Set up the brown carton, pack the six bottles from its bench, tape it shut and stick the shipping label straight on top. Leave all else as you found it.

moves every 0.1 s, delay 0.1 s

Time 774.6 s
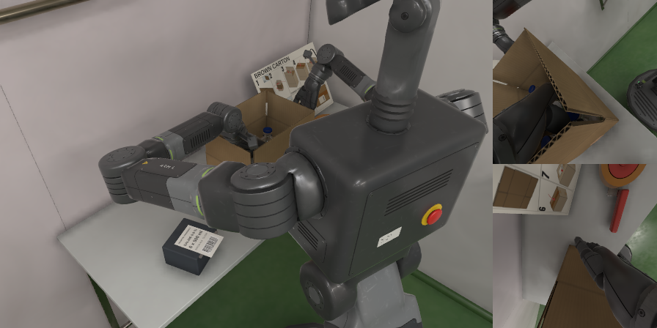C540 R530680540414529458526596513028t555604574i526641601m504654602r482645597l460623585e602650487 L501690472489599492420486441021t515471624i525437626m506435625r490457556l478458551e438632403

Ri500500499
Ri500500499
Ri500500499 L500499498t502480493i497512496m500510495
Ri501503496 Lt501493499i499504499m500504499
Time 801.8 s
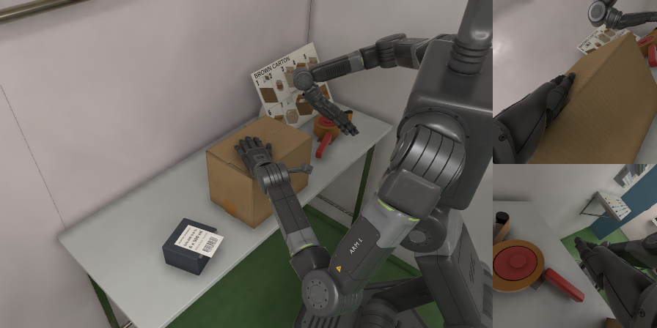C540 R571711554500600500594500465028t556603574i527640601m504654602r483644598l460623585e617639560 L506697479489590543522544413030t556396574i527356597m504347602r483355598l460378585e540683366

R497500500 Li499505505r501506506
hold
Lt501501501r500506506
R499499499
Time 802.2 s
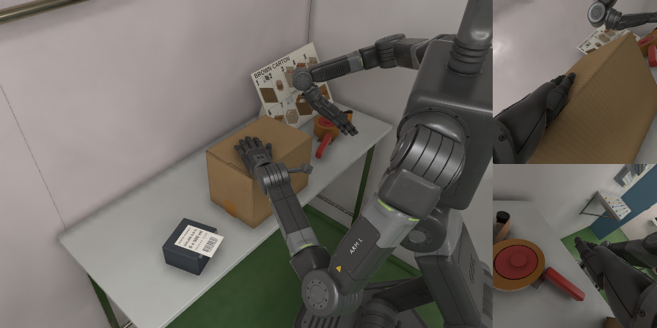C540 R571712554500600500594500465028t556603574i527641601m504654602r483644598l460623585e617639560 L506697480489590543522544413030t556396574i527356597m504347602r482355598l460378585e540683366

Ri500503496 Li500505506
Rt509494503i499499501m500498502
Rt522471519i497488511m500491509r501496505l500499501
Rt515441536i496479516m500476517r502487512l503496506 Li500505504
Rt483418545i496472518m500463519r504476519l506492510 Li500504504
Rt445416531i498479511m500465513r504471517l509485514 Li500506505
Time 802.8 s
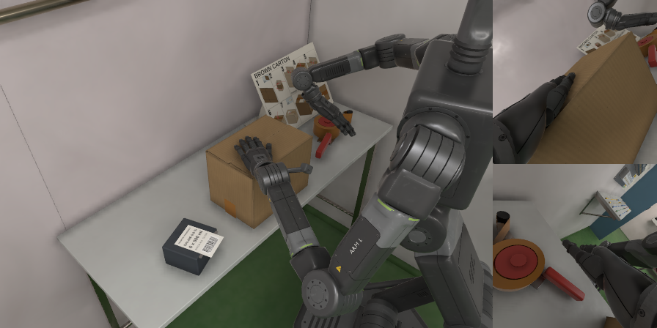C540 R571712554500600500594500465052t576561603i523621617m504635617r484635607l462620589e617639560 L506697480489590543522544413030t556396574i527356596m504347602r482355598l460378585e540683366

Rt449447513m500479505r502478510l507489510
Rt470470499r501487505l504494505 Li500506506
Rt488487497l502496503 Li499506507
Rt492500500i500498501m500497500r500496501l502496503
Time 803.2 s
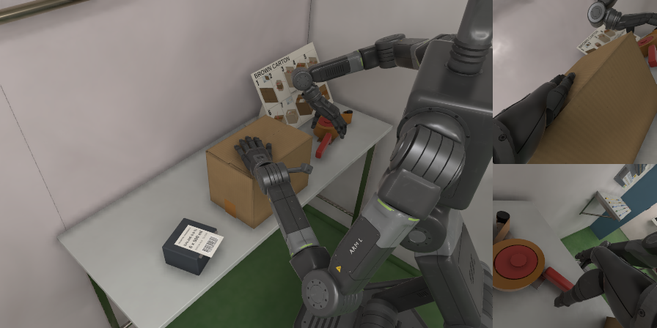C540 R571712554500600500594500465096t522491624i521605624m504607625r487608621l470607600e617639560 L506697480489590543522544413029t556396574i527357596m504347602r482355598l460378585e540683366

R499503499t494510501i500493501m500492500r500491500l502493504 Lt500502502
R499508499t497512501i500489501m500488500r500488500l501491505 Li500505506
R499515499t499510500i500488500m500488500r500489500l501492504 Lm501509510
R499521500t500508499i500489500m500488500r500489500l500492503 Lt503502501
